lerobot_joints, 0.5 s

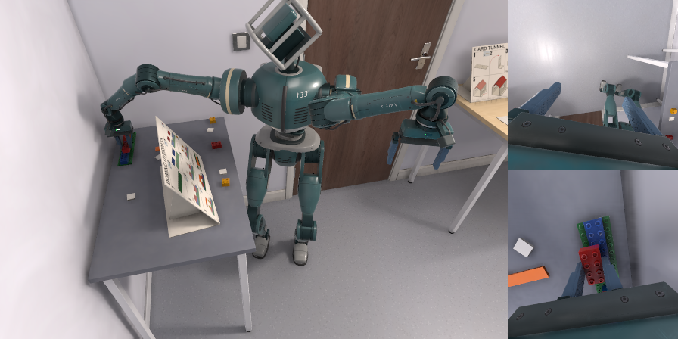R joints -50 124 -69 69 40 53 55, 125 -741 62, -1 1 -100, 37 -93 -1, 30. L joints 110 -20 72 86 71 115 107, 424 391 377, 0 0 -100, 0 -100 0, 110. Torso joints 368. Base. Camera 1144 105 947, -72 -16 -67, -20 98 -3
{"right_j1.pos": -49.5, "right_j2.pos": 123.5, "right_j3.pos": -69.0, "right_j4.pos": 69.5, "right_j5.pos": 39.7, "right_j6.pos": 53.4, "right_j7.pos": 54.9, "right_grip.pos": 28, "left_j1.pos": 110.2, "left_j2.pos": -20.2, "left_j3.pos": 72.0, "left_j4.pos": 85.8, "left_j5.pos": 71.0, "left_j6.pos": 115.3, "left_j7.pos": 107.0, "left_grip.pos": 100, "t1.pos": 367.7, "forward.pos": 0.0, "left.pos": 0.0, "turn_left.pos": 0.0}

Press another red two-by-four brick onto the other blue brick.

{"right_j1.pos": -49.6, "right_j2.pos": 121.3, "right_j3.pos": -65.6, "right_j4.pos": 65.5, "right_j5.pos": 35.7, "right_j6.pos": 52.5, "right_j7.pos": 58.1, "right_grip.pos": 0, "left_j1.pos": 110.2, "left_j2.pos": -20.2, "left_j3.pos": 72.0, "left_j4.pos": 85.9, "left_j5.pos": 71.0, "left_j6.pos": 115.2, "left_j7.pos": 107.0, "left_grip.pos": 100, "t1.pos": 368.1, "forward.pos": 0.0, "left.pos": 0.0, "turn_left.pos": 0.0}
